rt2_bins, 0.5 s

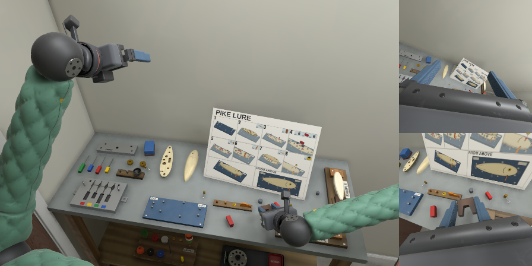R 591 154 940, 71 34 -61, 43 -90 0, 39. L 559 564 1502, 83 -20 -52, 0 -93 36, 110. Base. Camera -58 242 1879, 72 16 -68, 20 -98 -3

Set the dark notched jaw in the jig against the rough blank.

0 126 104 128 128 129 203 188 128 128 128 128 128 128 0 128 128 128
